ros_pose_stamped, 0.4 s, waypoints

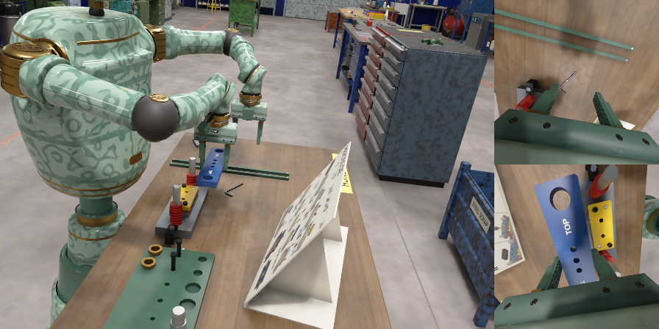R 366 52 158, 0 0 -100, -97 -25 0, 54. L 383 269 164, 1 -1 -100, 97 25 0, 66. Base. Camera 786 -957 663, -28 87 -42, 94 34 9
right_pose: {position: {x: 0.3656, y: 0.0520, z: 0.1584}, orientation: {x: 0.790, y: -0.613, z: 0.000, w: 0.001}}
right_gripper: {position: 0.0539}
left_pose: {position: {x: 0.3826, y: 0.2693, z: 0.1636}, orientation: {x: 0.613, y: 0.790, z: -0.003, w: 0.006}}
left_gripper: {position: 0.0656}
base: {forward: 0.0000, left: 0.0000, turn_left: 0.000}

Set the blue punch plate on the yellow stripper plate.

right_pose: {position: {x: 0.3026, y: 0.0172, z: 0.1571}, orientation: {x: 0.789, y: -0.614, z: 0.005, w: 0.003}}
right_gripper: {position: 0.0438}
left_pose: {position: {x: 0.3819, y: 0.2690, z: 0.1640}, orientation: {x: 0.613, y: 0.790, z: -0.003, w: 0.007}}
